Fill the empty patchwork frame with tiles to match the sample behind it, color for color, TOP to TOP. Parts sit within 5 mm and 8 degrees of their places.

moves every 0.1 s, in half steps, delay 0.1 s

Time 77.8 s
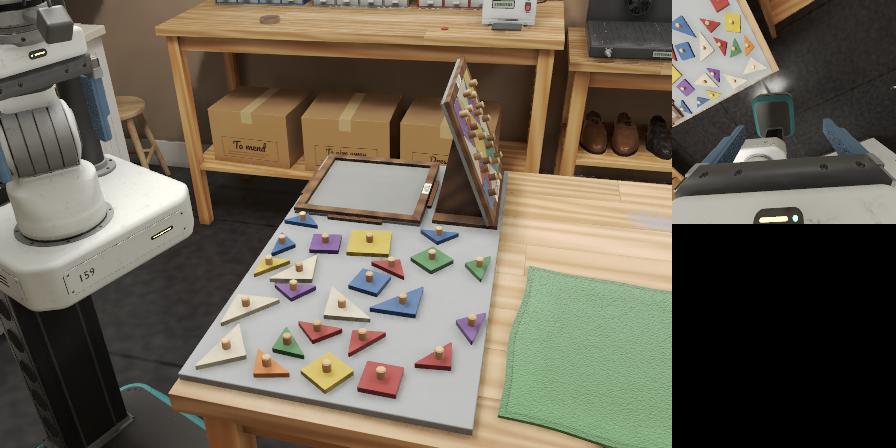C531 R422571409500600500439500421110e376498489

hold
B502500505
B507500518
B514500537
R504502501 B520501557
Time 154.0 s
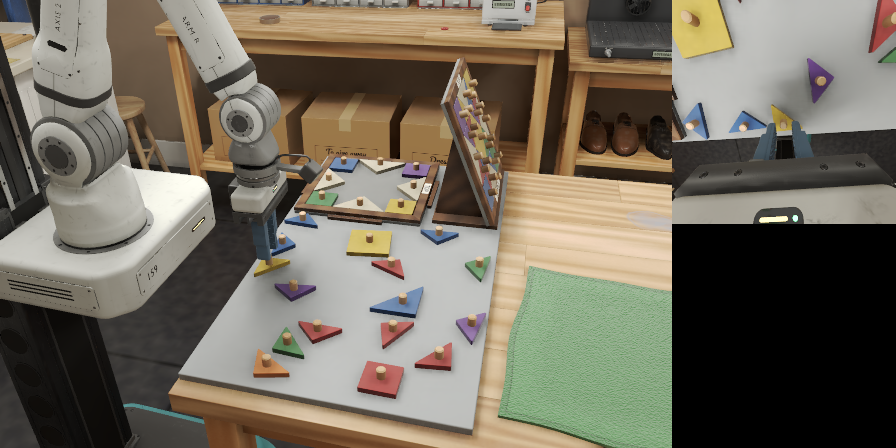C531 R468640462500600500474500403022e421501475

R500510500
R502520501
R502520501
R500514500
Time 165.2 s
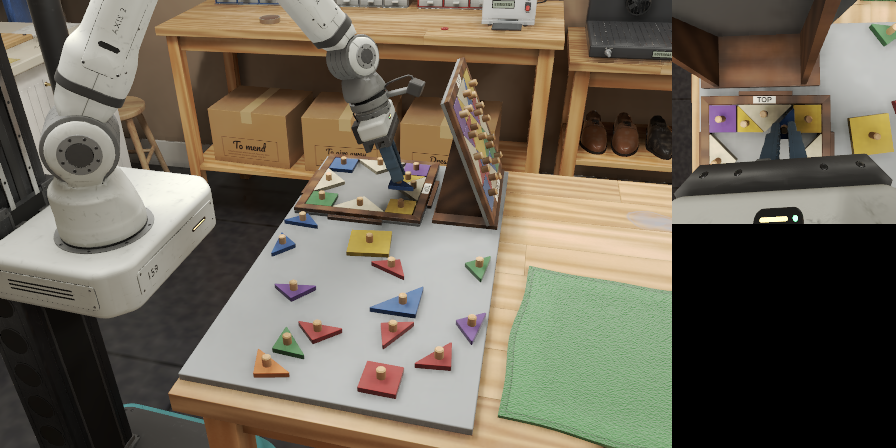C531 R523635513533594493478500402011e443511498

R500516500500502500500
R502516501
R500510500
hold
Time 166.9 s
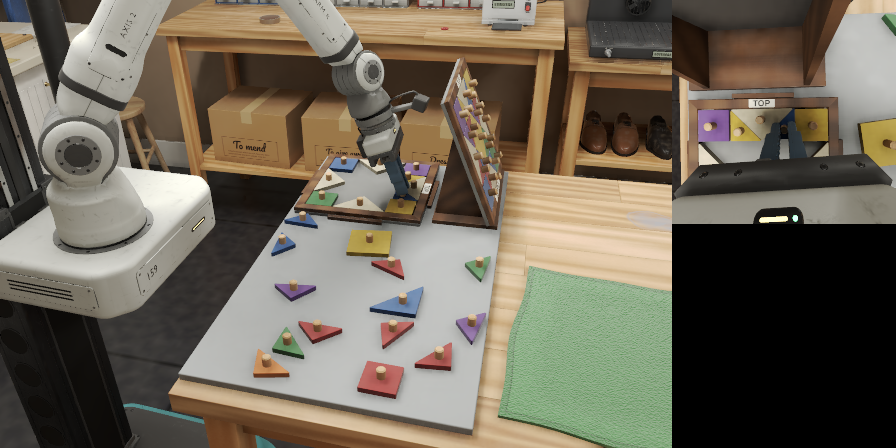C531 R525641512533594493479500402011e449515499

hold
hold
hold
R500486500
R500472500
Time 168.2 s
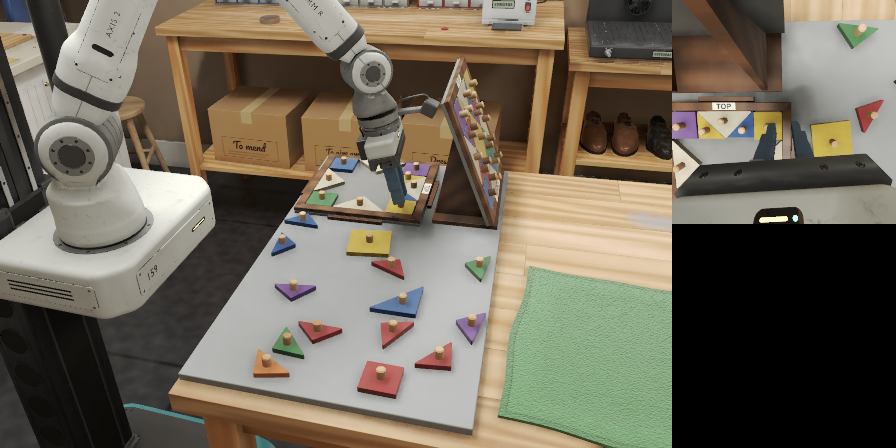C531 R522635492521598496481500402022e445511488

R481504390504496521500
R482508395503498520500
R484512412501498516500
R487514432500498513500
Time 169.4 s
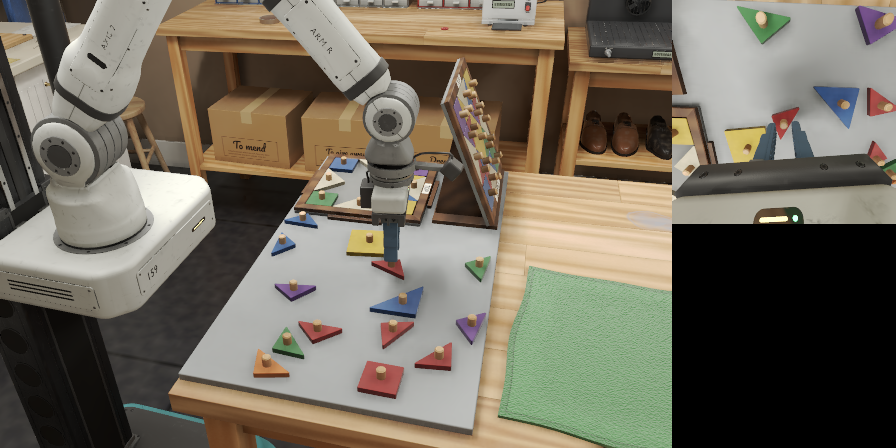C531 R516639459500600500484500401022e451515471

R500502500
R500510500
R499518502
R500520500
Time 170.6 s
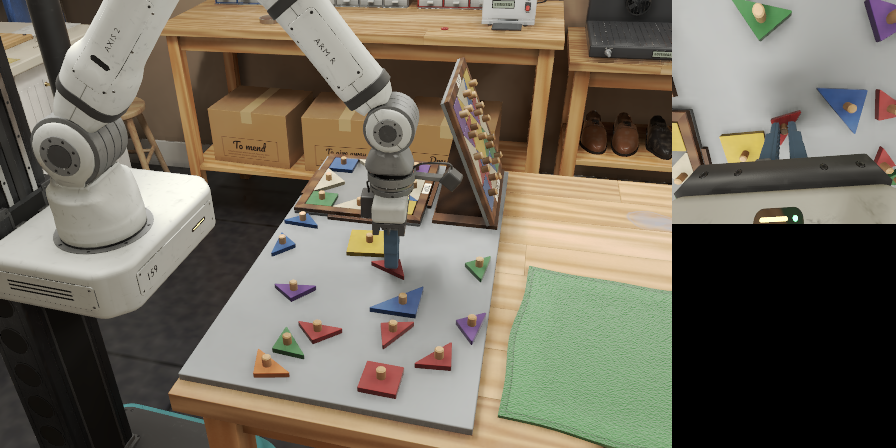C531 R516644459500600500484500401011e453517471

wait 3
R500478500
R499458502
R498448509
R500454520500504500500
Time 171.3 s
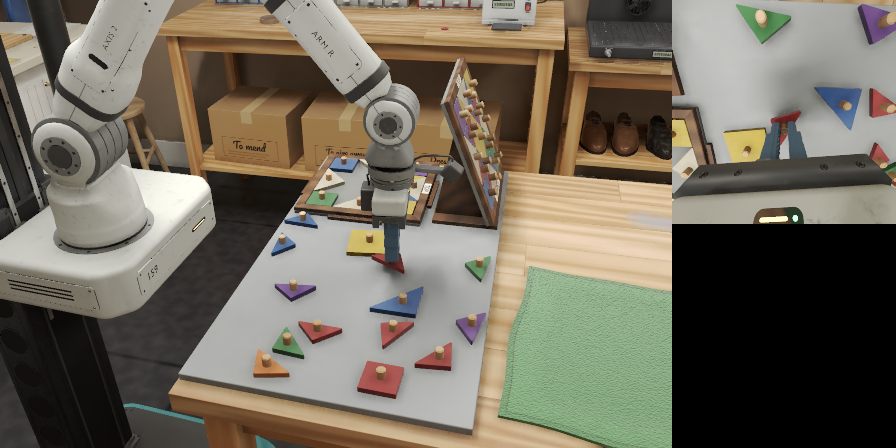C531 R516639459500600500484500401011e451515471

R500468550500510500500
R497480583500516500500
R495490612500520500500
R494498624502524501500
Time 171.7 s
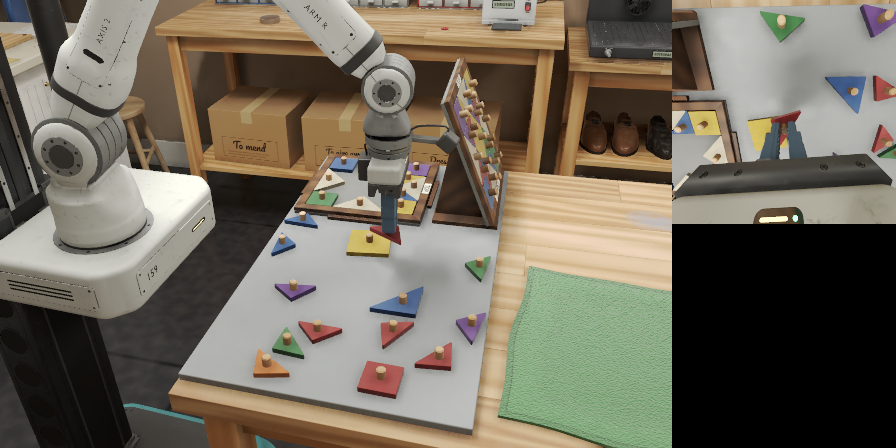C531 R516632469500600500477500403011e446512477

R494506626502524501500
R495512625503524500500
R495516605501520498500
R496516578501516498500
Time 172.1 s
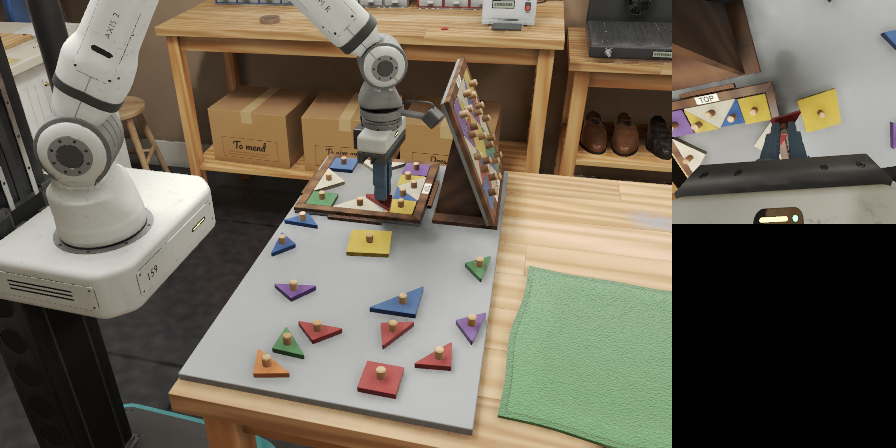C531 R514633496500600500460500408011e446511488

R498514546
R500510523502504501500
R501512508
R500516503
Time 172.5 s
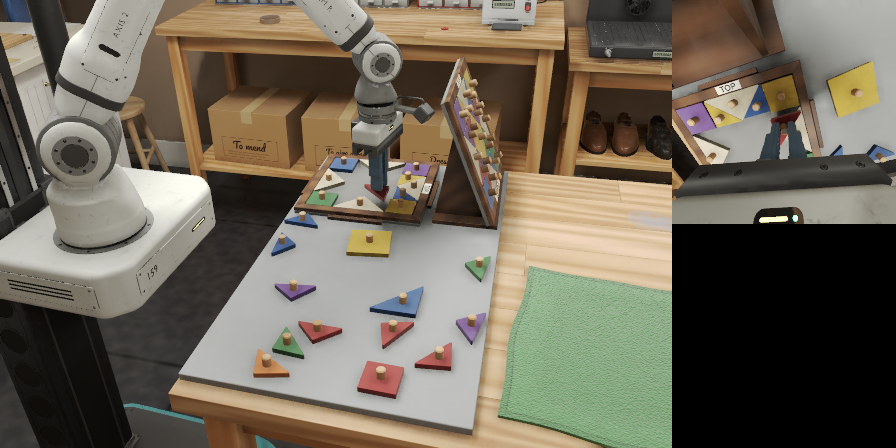C531 R514636507500600500453500411011e447513493

R500514500
R498508499
R498504499
hold
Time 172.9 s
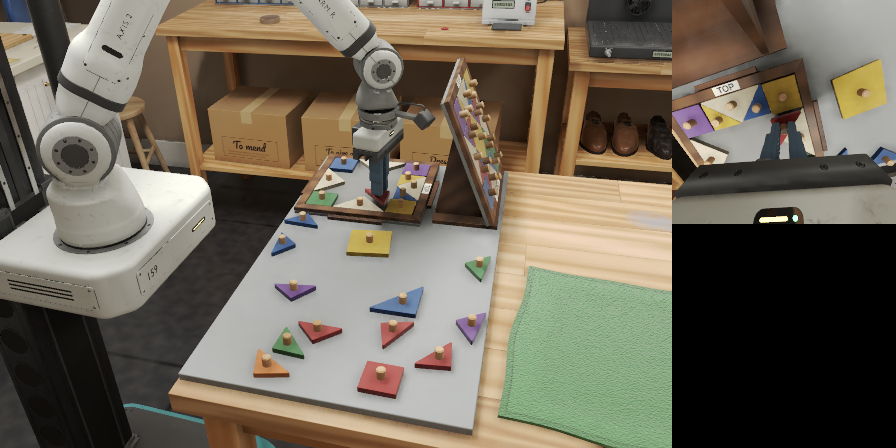C531 R514638508500600500453500412011e449514494

hold
hold
R500502503
R501508506
R499512504500498500500
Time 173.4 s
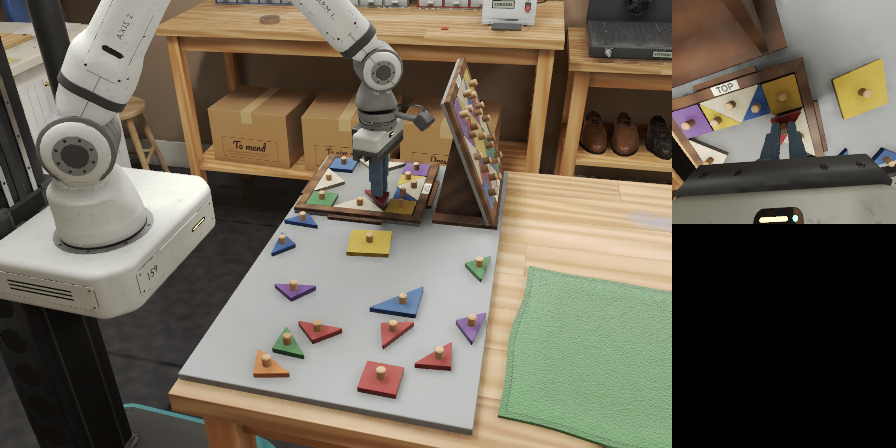C531 R514639508500600500453500412011e449514494

R499512502
R500508497
R500506493
R500506493
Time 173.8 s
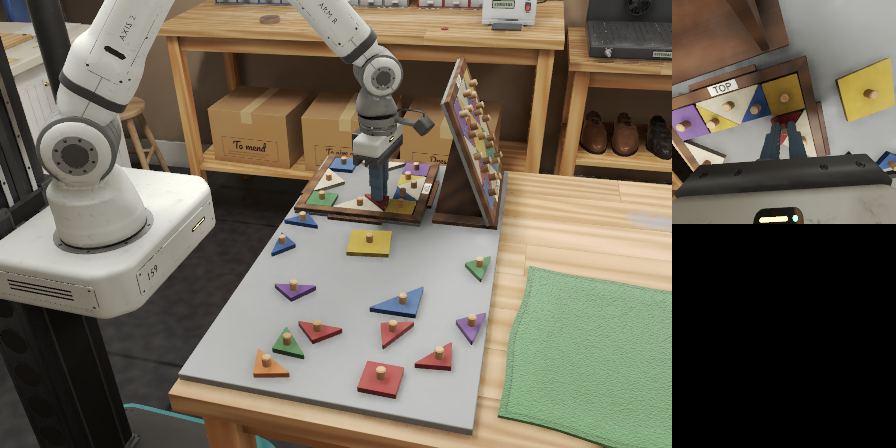C531 R514641508500600500454500411011e451515494

R500504497
hold
hold
R500502500500500500511
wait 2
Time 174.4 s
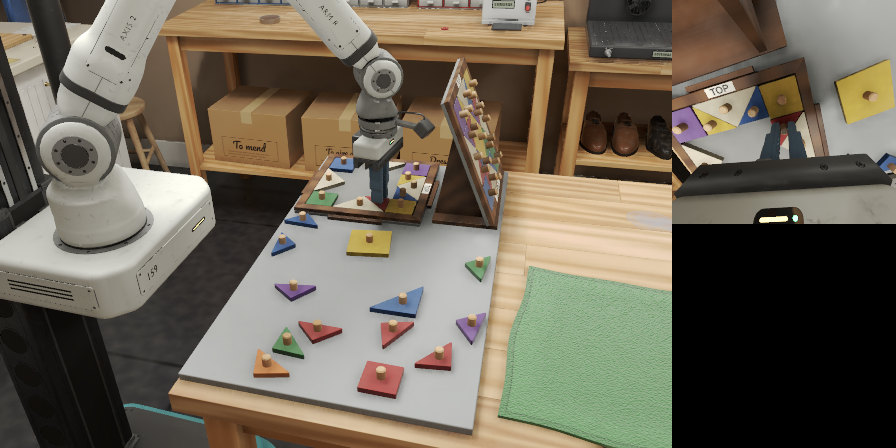C531 R514642507500600500454500411011e451516494

hold
hold
hold
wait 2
R500484500
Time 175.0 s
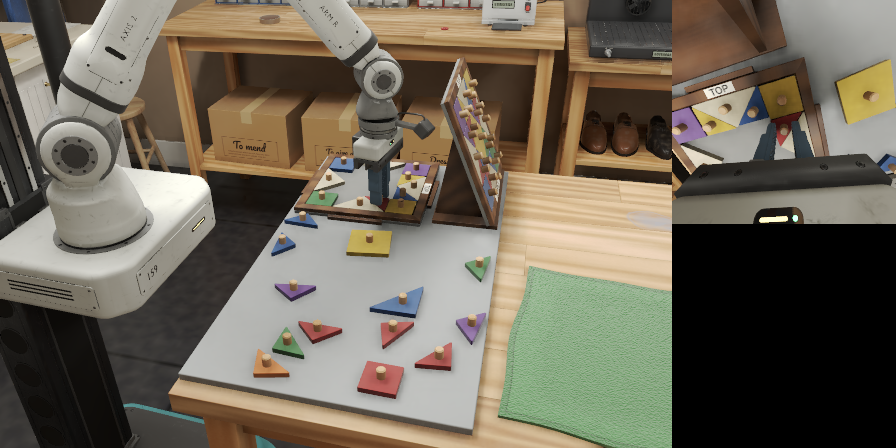C531 R514642507500600500454500411022e452516494

R498470499
R496468495
R495476484
R488486453500496500500
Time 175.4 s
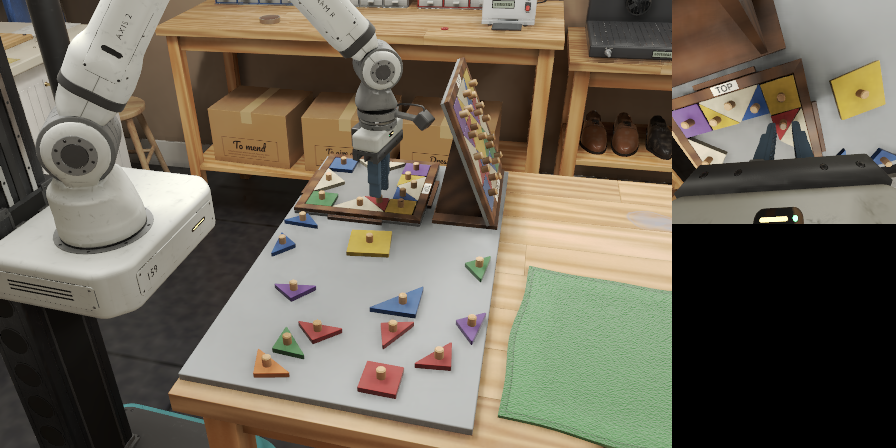C531 R513638507500600500454500411022e449514493

R482490418500494500500
R487494392500492500500
R503498381500490500500
R527500382500490500500
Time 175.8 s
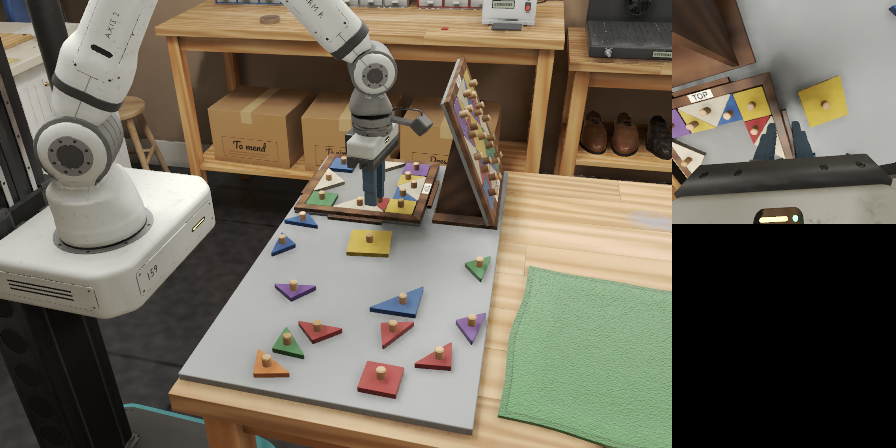C531 R511635491500600501458501409022e445511486

R552500389497490500500
R577500405497490500500
R597502423497490500500
R609504440500492500500
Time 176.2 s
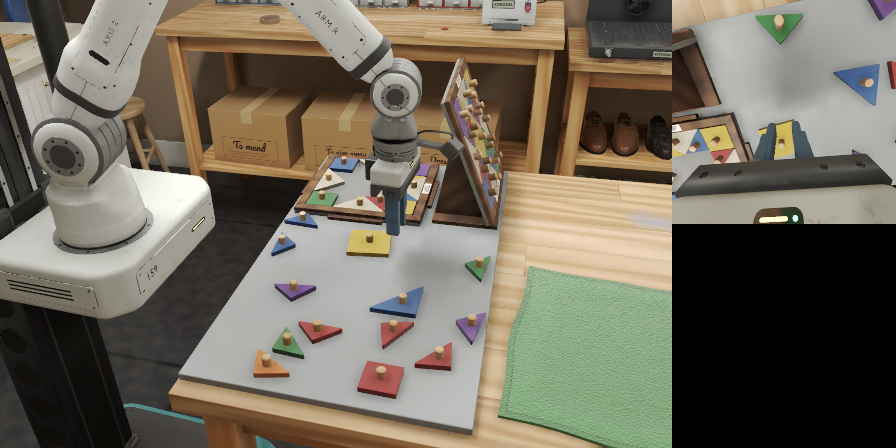C531 R521635468500600501465500407022e452515476

R612508455500492500500
R597512471498492499500
R576512483498494499500
R544508491
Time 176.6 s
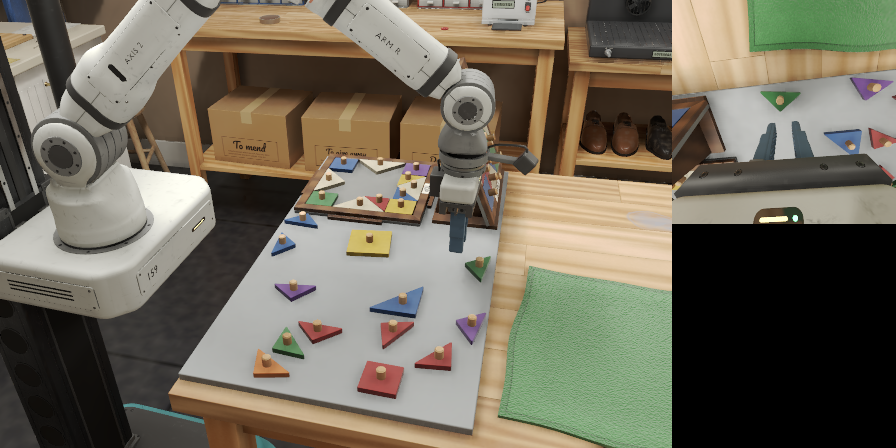C531 R544637458499600501470500404022e466528470

R521506496
R507506500
R502508501
R500508500
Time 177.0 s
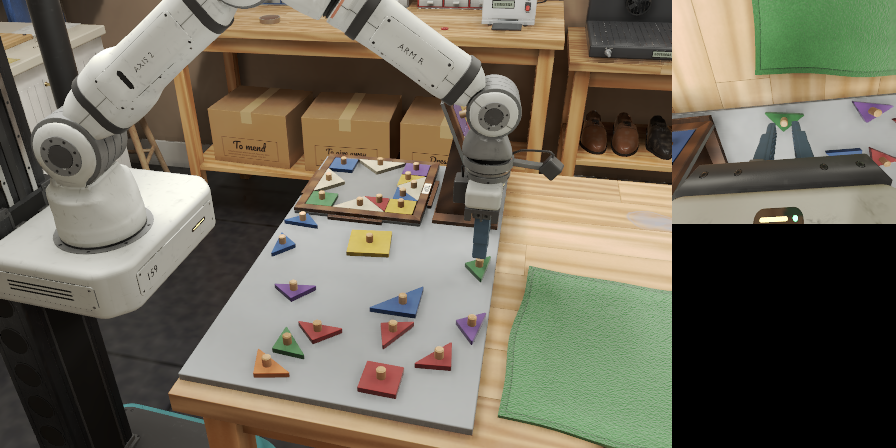C531 R550638457499600500472500404022e471533470

R500502500
hold
hold
R498510499
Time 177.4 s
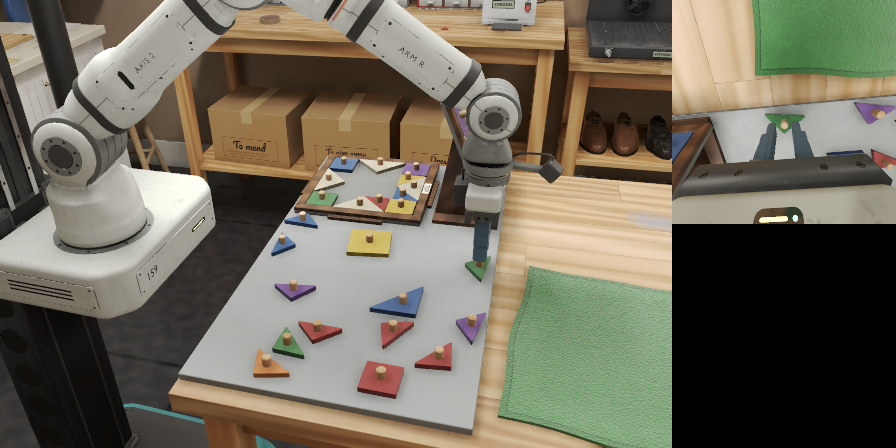C531 R550639457500600500471500404022e471534470

R498520499
R498520499
R500514500
hold
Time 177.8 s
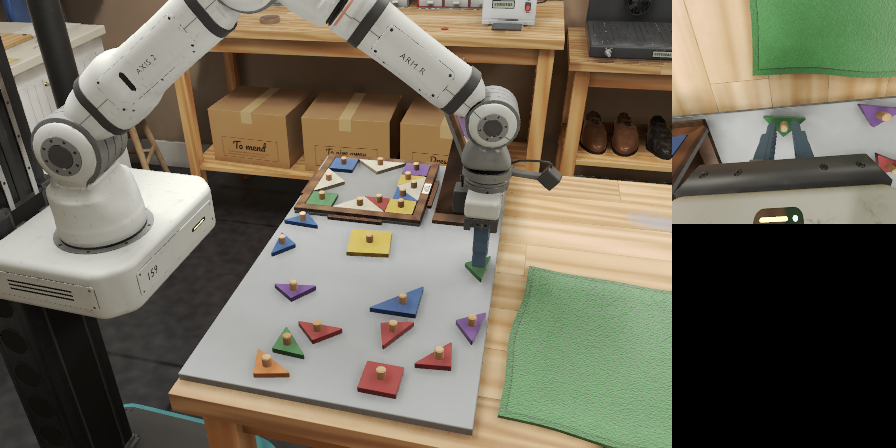C531 R550643457500600500471500404022e472535469

R500502500
R500500500500498500478
hold
hold
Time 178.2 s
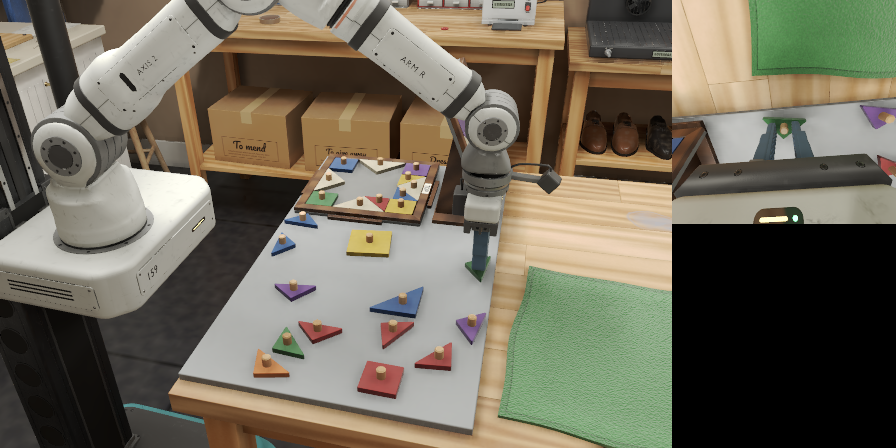C531 R550643457500600500472500404022e472535469

hold
hold
hold
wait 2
R500478500
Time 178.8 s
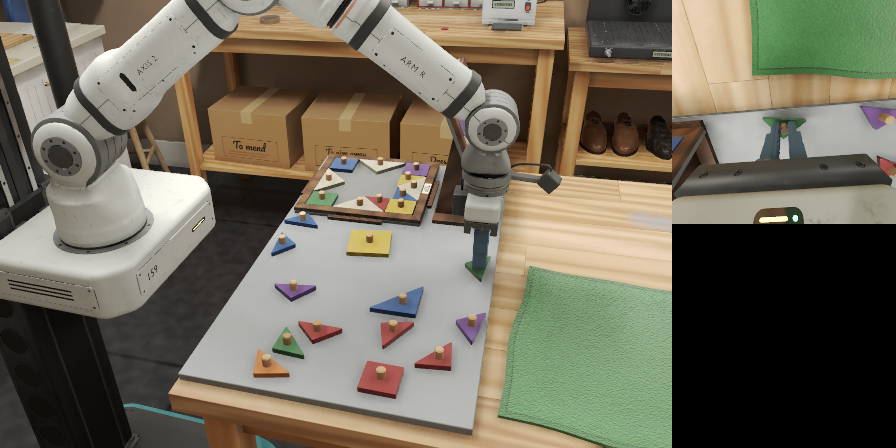C531 R550643457500600500472500404011e472535469

R500456500
R493448502500502500500
R482454507500504500500
R458468516500510500500
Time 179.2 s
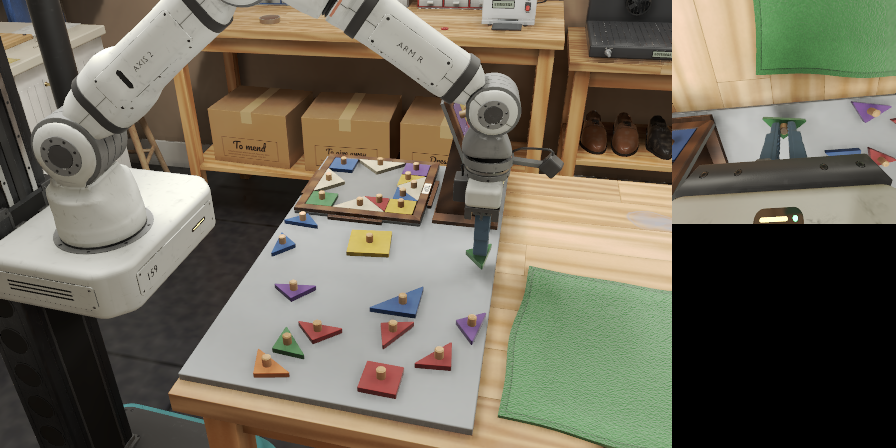C531 R550636457500600500472500404011e469532470

R431478528500518500500
R408490541500522500500
R400496552500526500500
R401500560502526501500
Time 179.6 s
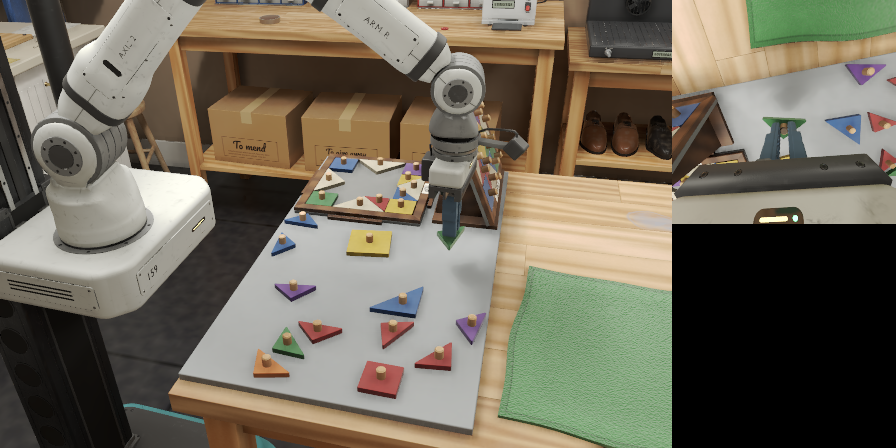C531 R536631462500600500461500408011e459521473

R406498567502526501500
R413498574502526501500
R418500584499526502500
R428500591499526502500
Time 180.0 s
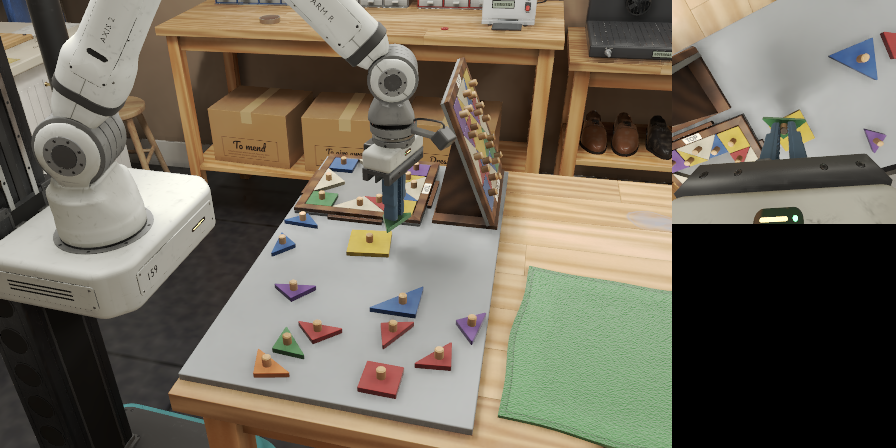C531 R516631476501600500444501417011e446511480

R439500597502526501500
R452504602503526500500
R464512600502526501500
R478516589502522501500
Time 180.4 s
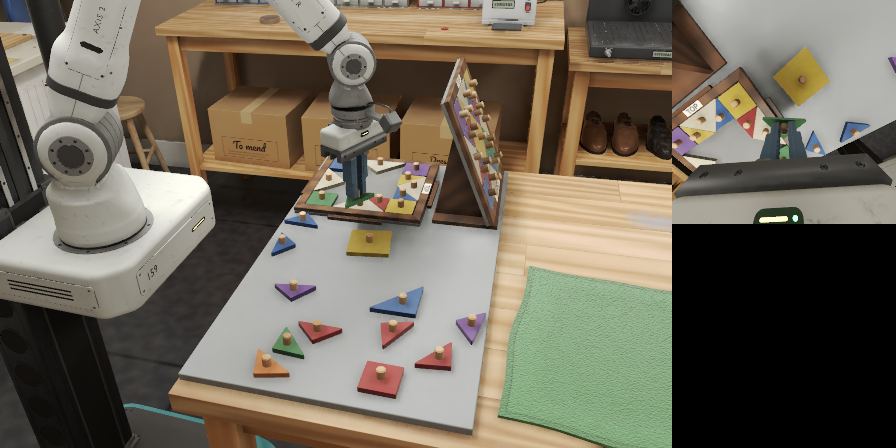C531 R502632497500600500428500430011e437507488

R488518569502516501500
R496514542
R499510522501504498500
R500512507
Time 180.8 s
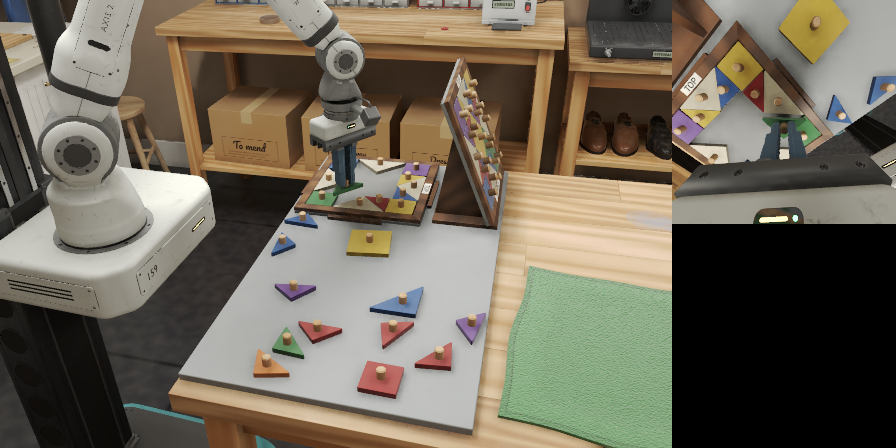C531 R498635512500600500421500439010e438508495

R500516500
R501514498
R500508500
hold
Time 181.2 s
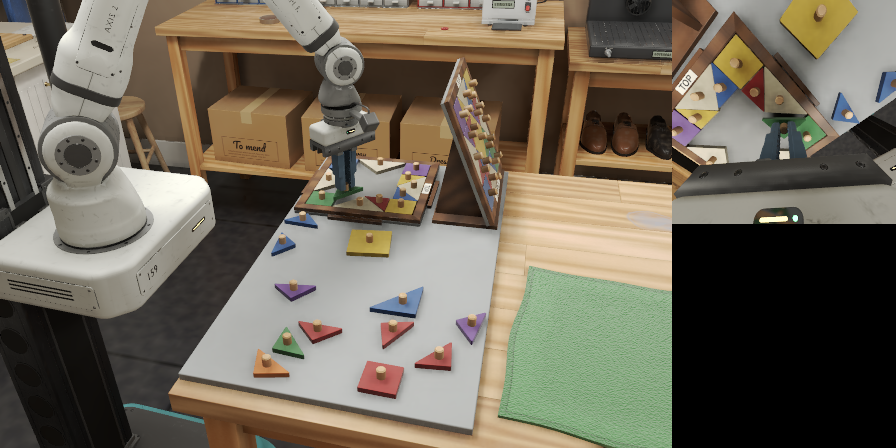C531 R498638513500600500420500440011e440509495

R500500500
hold
hold
R500504500500506500500
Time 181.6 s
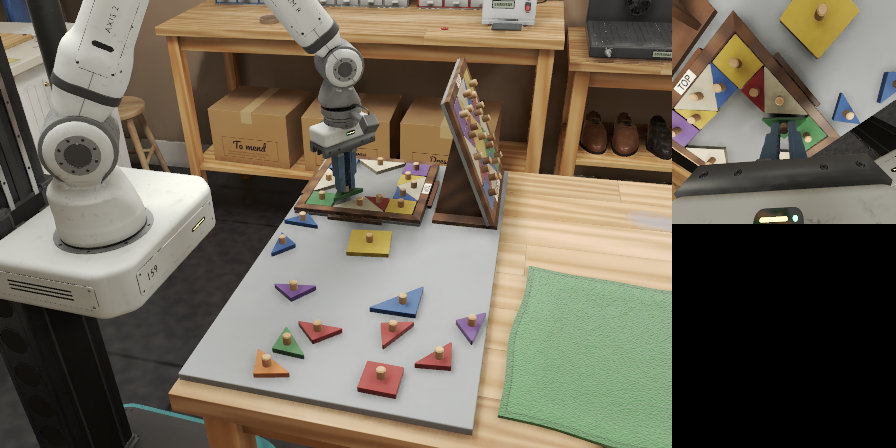C531 R498639513500600500420500440011e440509496

R500508500500512500500
R500510500
R500510500
R497510498
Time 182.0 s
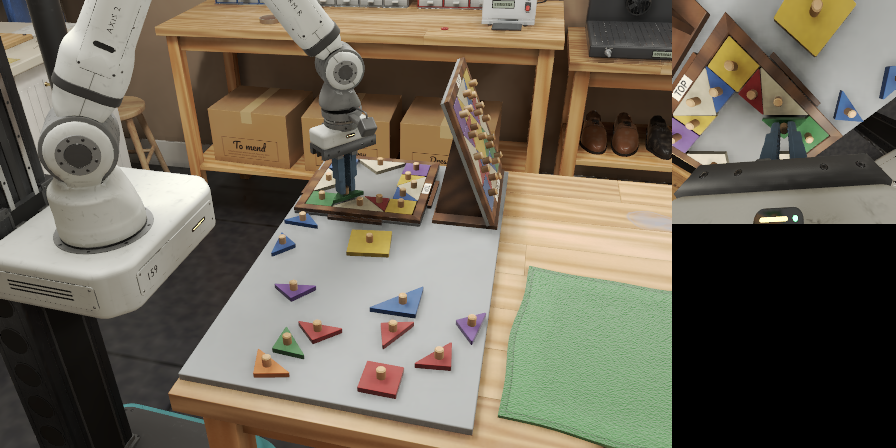C531 R498640513500600500417500444011e441510496

R496508495
R498506496
R498504499
hold
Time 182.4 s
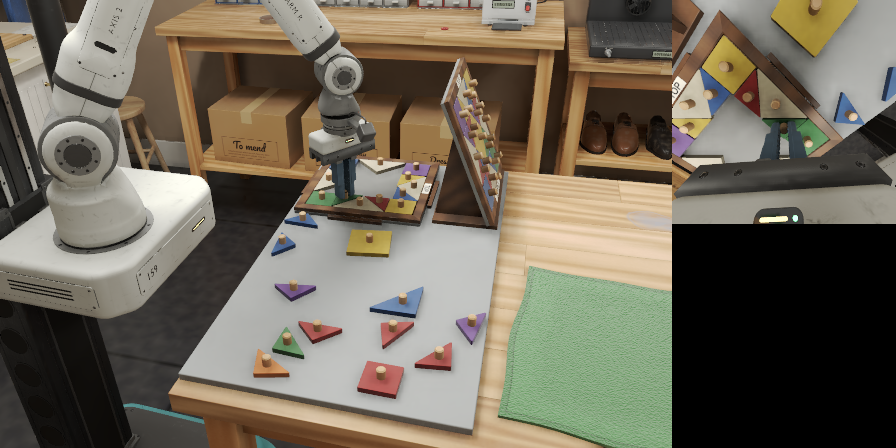C531 R498642512500600500417500444011e442510496

hold
R498502499500502500511
hold
hold
hold
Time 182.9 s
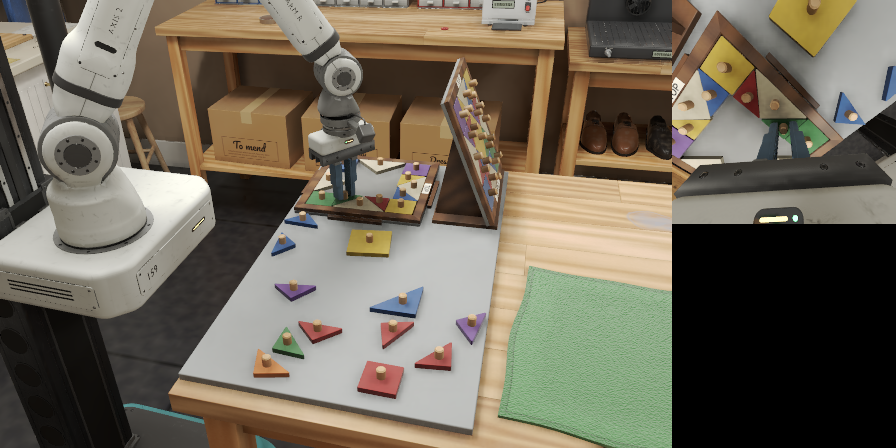C531 R498642512501600500416500445020e442510496

hold
hold
R500484500
R500472500500498500500
R495470496500496500500
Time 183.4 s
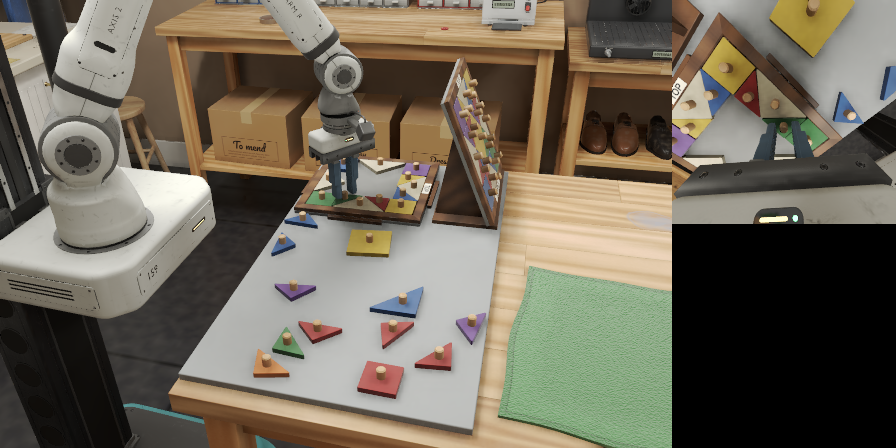C531 R498640512501600500416500445022e441510496

R490478487500492500500
R472484464499478502500
R454490442499462502500
R440494424500452500500
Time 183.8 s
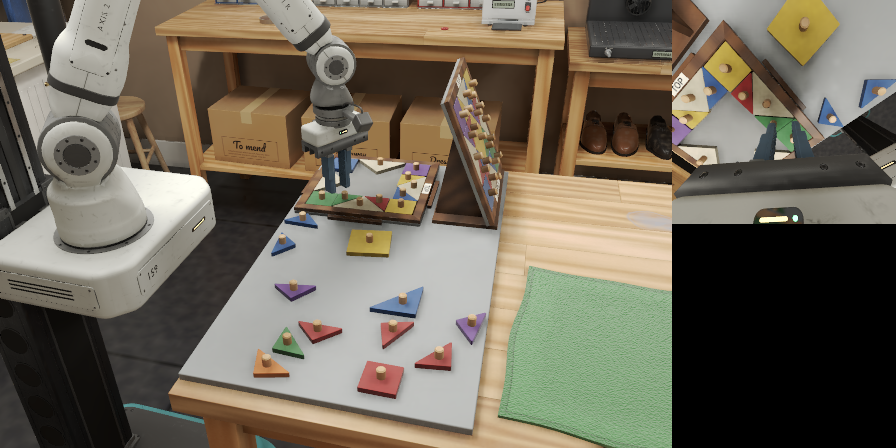C531 R494636506500600500424500435022e436507493

R433498413500446500500
R431502412500444500500
R432508415499446502500
R443512429499454502500
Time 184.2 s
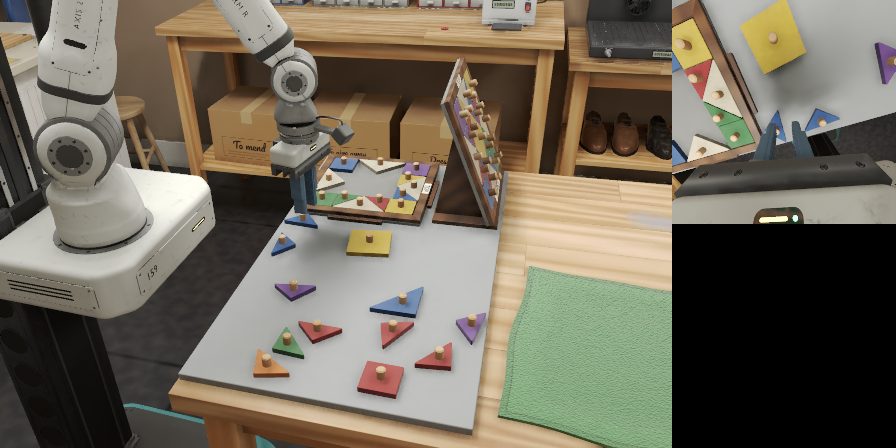C531 R480636488500600501455501411022e426502485

R457512444499464502500
R474510468497478500500
R487506485498490499500
R496506495
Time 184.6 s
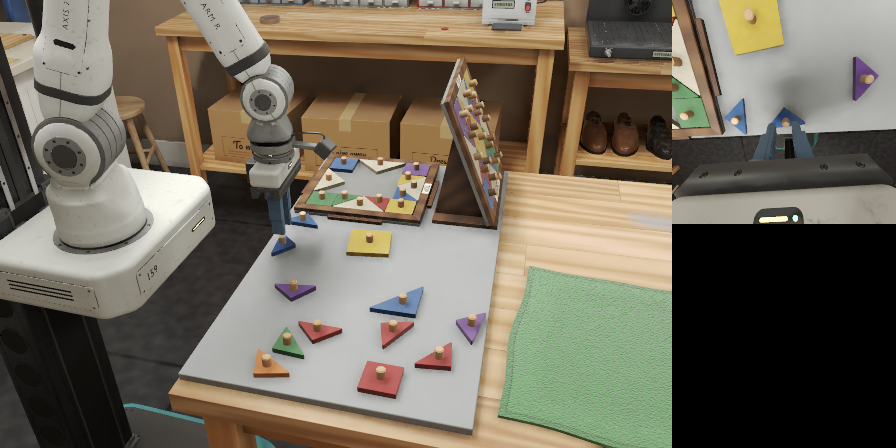C531 R472638478500600500476500403022e422501481

R500508497
R501508498499500502500
hold
hold
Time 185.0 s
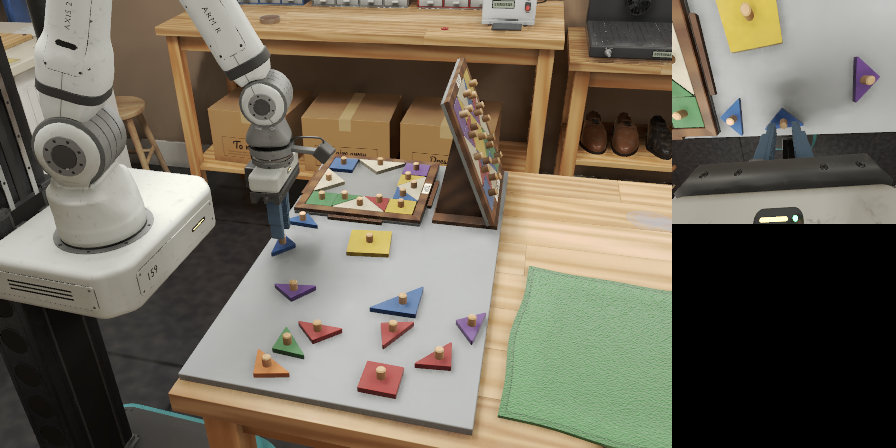C531 R472640477500600500477500403022e423502481

hold
R502510501
R502518501
R500520500
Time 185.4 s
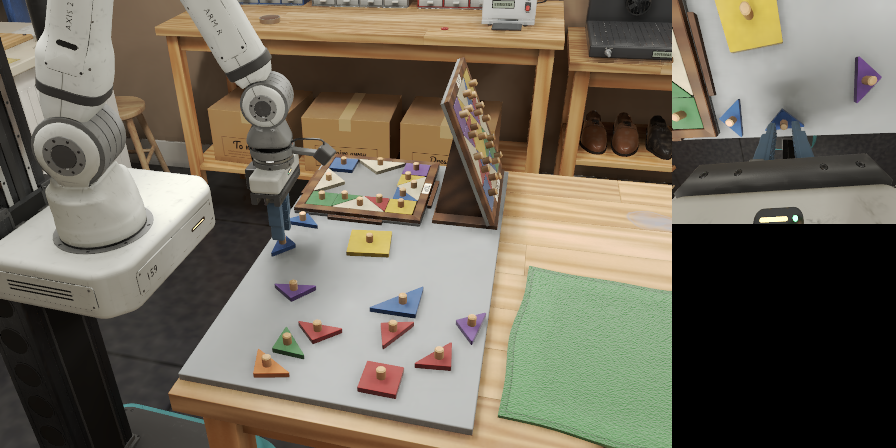C531 R472641478500600500477500403022e424502481

R500514500
hold
hold
R500500500500500500478
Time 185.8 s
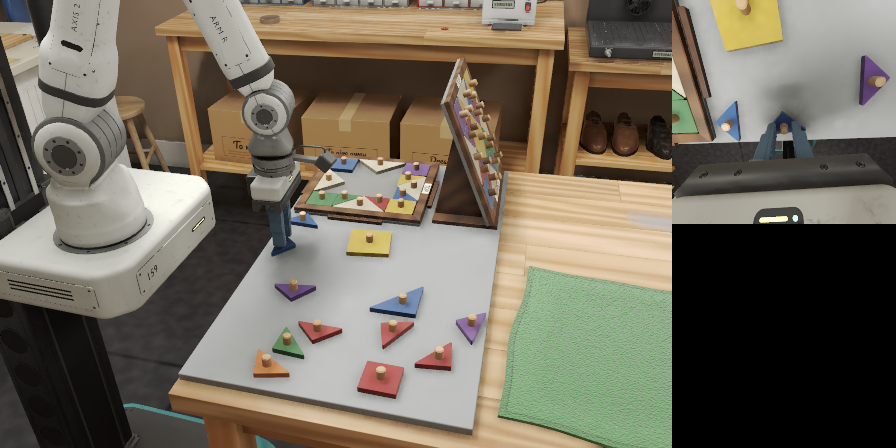C531 R472644478500600500477500403022e428503481

hold
hold
hold
hold
hold
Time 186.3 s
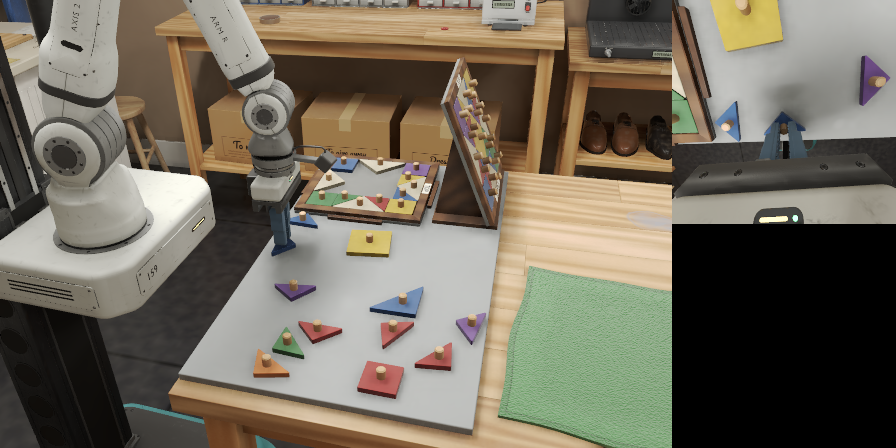C531 R472644478500600500477500403011e428503481

hold
hold
R500478500
R499458502
R501450506500504500500
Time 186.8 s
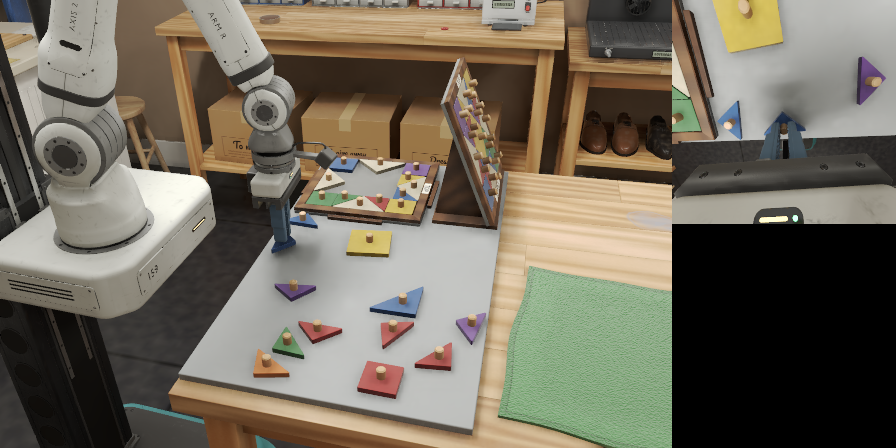C531 R472641478500600500477500403011e426502481

R509456517500510500500
R525468547500526500500
R537480576500542500500
R548492599500554500500
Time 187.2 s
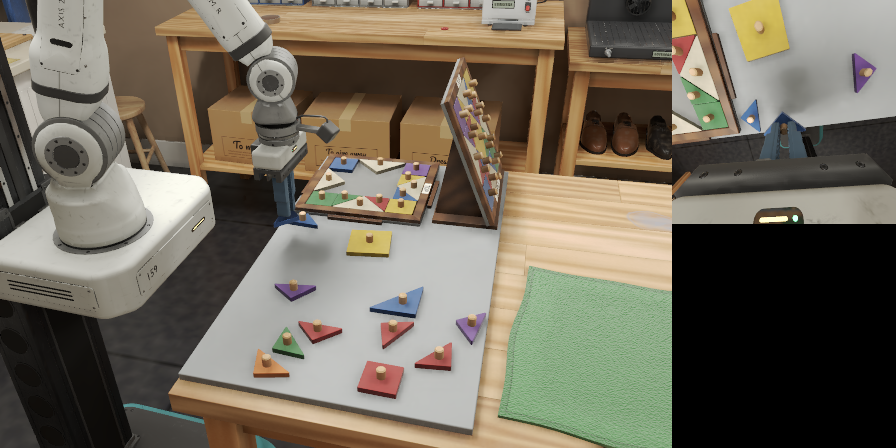C531 R475632485500600499463499407011e418500483

R553500611503562500500
R557506617503566500500
R553512611503564500500
R546516595501552498500
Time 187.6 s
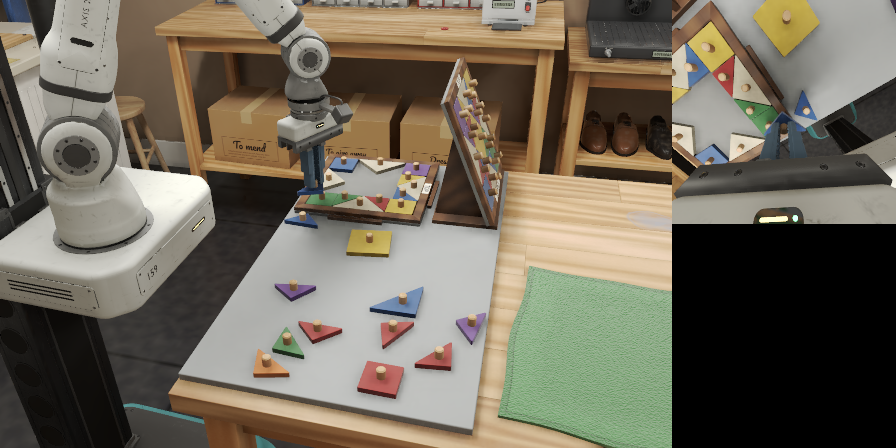C531 R486632508499600499426499433011e426503491

R535518572501540498500
R520514543503526500500
R510510520503512500500
R504512505501504498500
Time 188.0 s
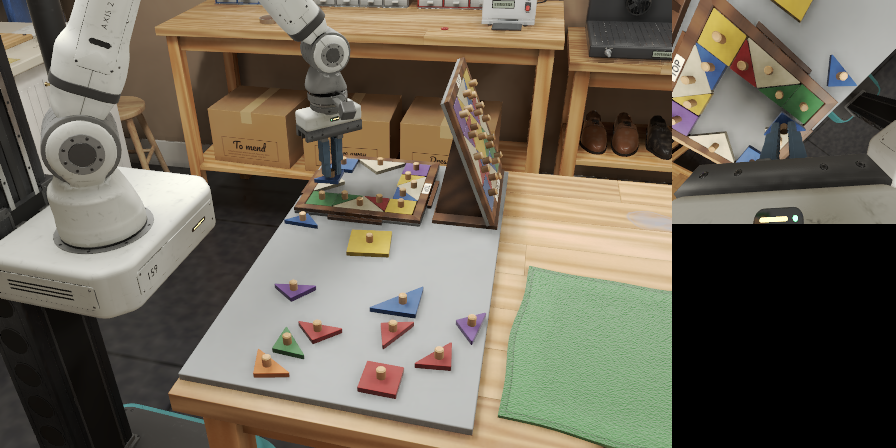C531 R492636522500600500411500454011e435507498

R499516502
R499514502
R500508500
hold
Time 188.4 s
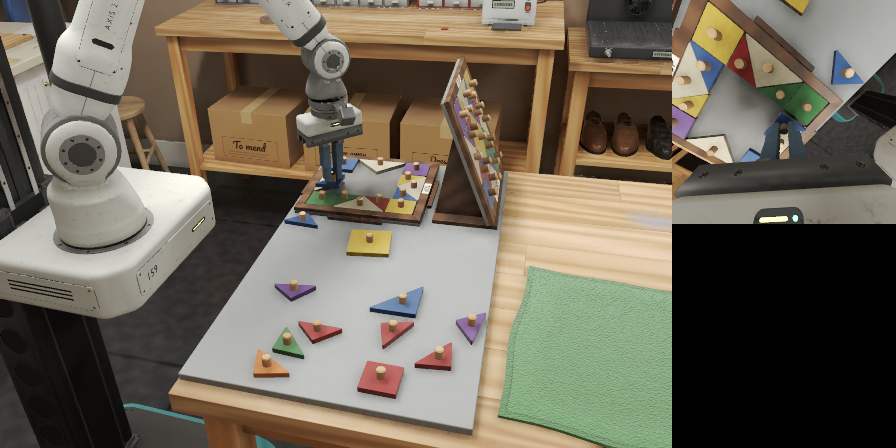C531 R492638522500600500411500455011e437508499

R500502500
hold
R500500500
R500500500
R500508500
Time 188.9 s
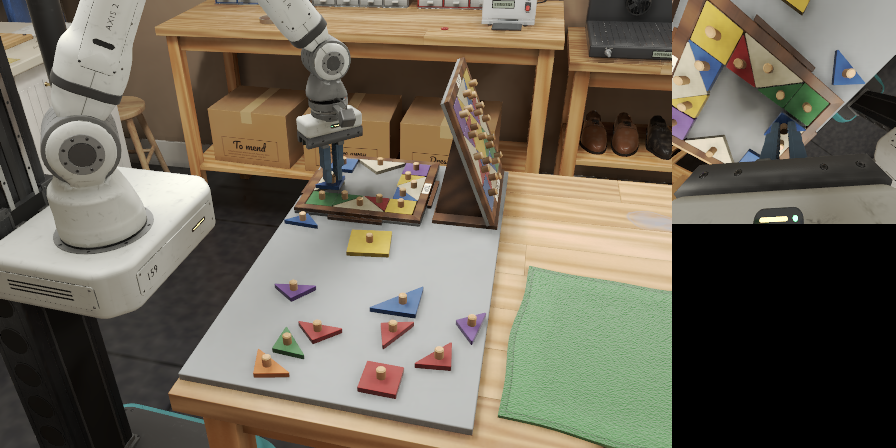C531 R492639522500600500411500455011e437508500

R500516500
R498516499
R496510499
R496506499
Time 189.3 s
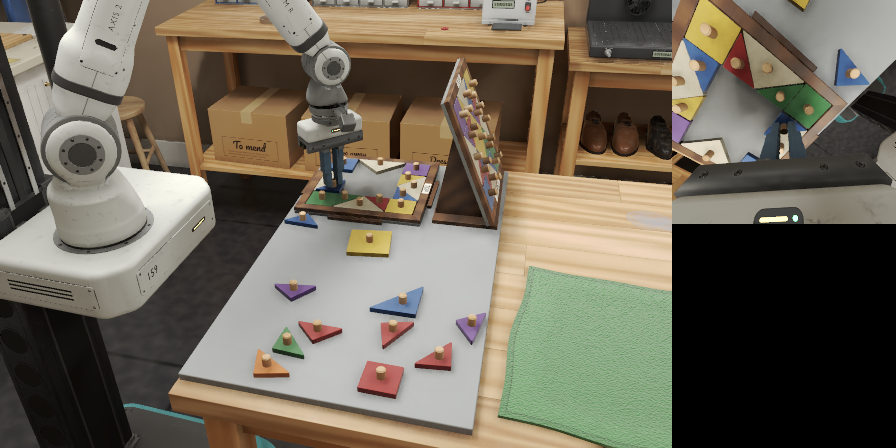C531 R492641522500600500411500455011e439509500

R497504500
hold
hold
R500502500500500500511
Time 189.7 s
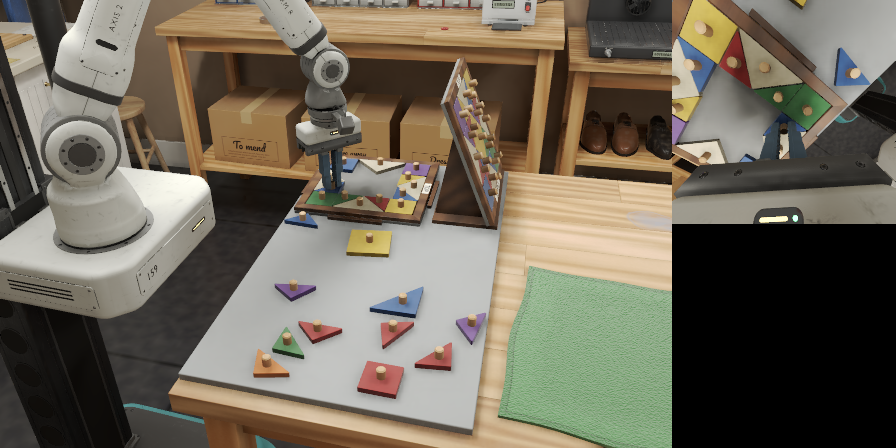C531 R492642522500600500411500455011e439509500

hold
hold
hold
hold
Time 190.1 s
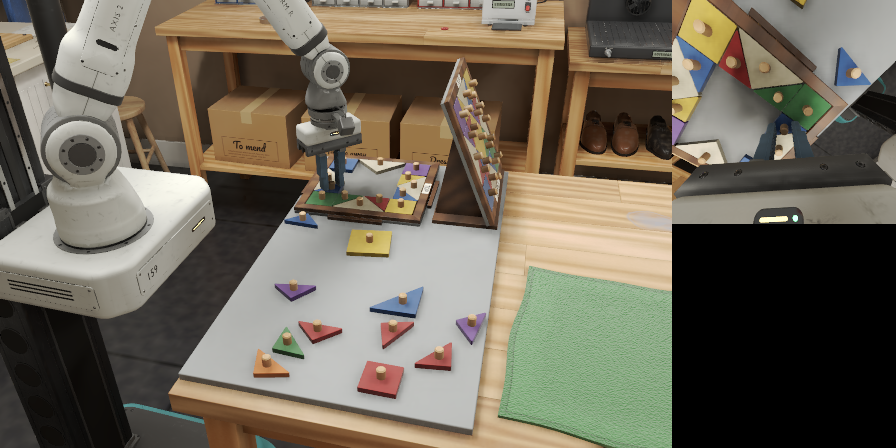C531 R492642522500600500411500455022e439510501

hold
R500484500
R498470499
R500470493500498500500
R503478482500496500500
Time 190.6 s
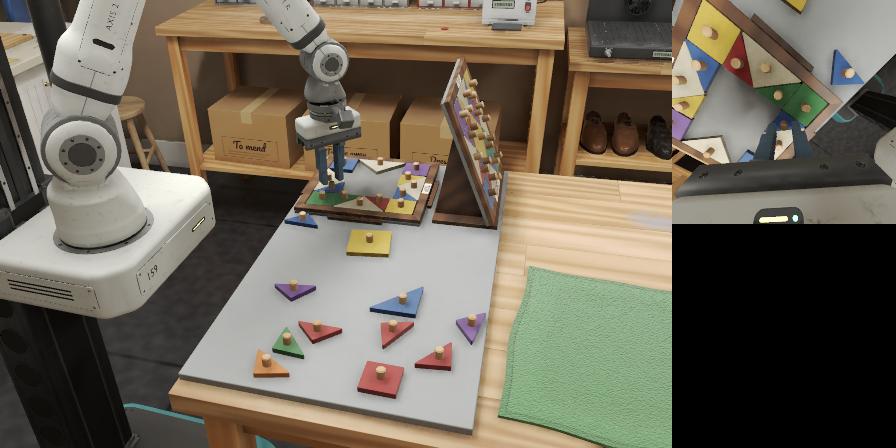C531 R491638522500600500411500454022e437508500

R512484451500490500500
R518488418500482500500
R523494391500476500500
R524500380499472502500
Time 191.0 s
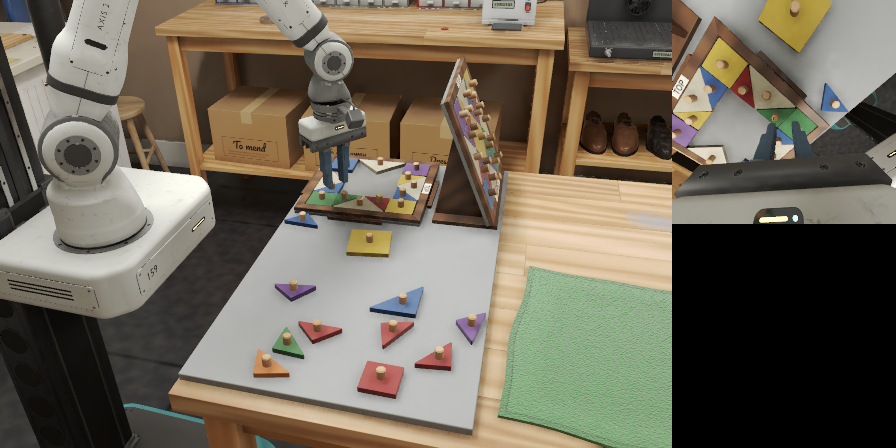C531 R495635509500600501416501446022e435507494

R525502375499472502500
R526500374498472499500
R527500372498470499500
R527500372497470500500
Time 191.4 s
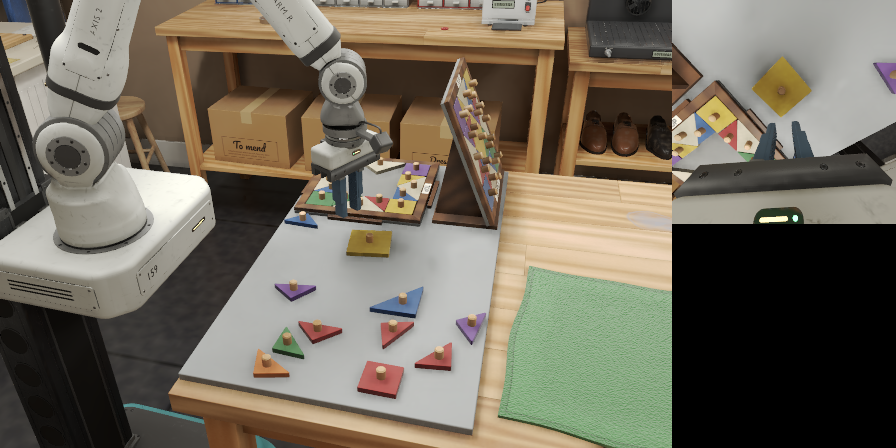C531 R500635482500600501429501429022e438507484

R529500373497472500500
R528500375498472499500
R526500374498470499500
R527502372497470500500
